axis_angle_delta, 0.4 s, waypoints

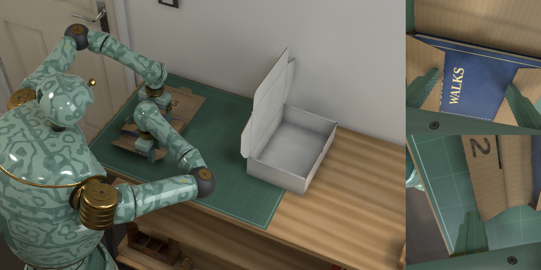R 394 -5 868, -2 0 -100, 88 48 -2, 0. L 512 160 860, -11 -5 -99, 46 -89 -1, 97. Base. Camera -150 -1126 2269, 39 57 -72, 81 -58 -2

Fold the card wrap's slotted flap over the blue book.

right position: 0.8 0.4 0.3; rotation: 0.26 -0.94 -0.21 2.4
left position: -0.3 0.1 -1.2; rotation: -0.44 0.90 -0.02 1.2; gripper: 9.7
base: 0.0 0.0 0.0
